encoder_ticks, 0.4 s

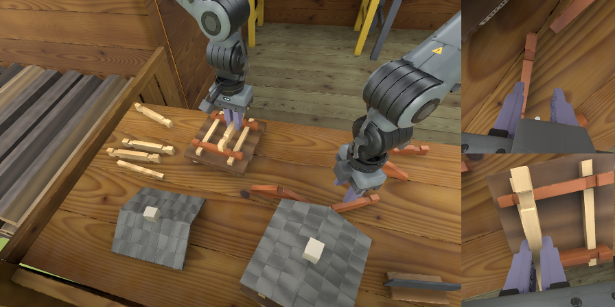R joints 93 10 -113 91 -68 3 -7, 459 -22 119, 0 0 -100, -3 -100 0, 13. L joints 88 39 -114 81 -65 3 78, 534 290 73, -1 -1 -100, -82 -57 1, 36. Torso joints 500. Camera 884 196 621, -52 -30 -80, -39 92 -9
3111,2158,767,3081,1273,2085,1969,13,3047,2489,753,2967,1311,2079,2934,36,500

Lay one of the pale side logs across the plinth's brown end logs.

3097,2132,764,3060,1284,2079,1958,0,3047,2489,728,2928,1332,2095,2903,36,500
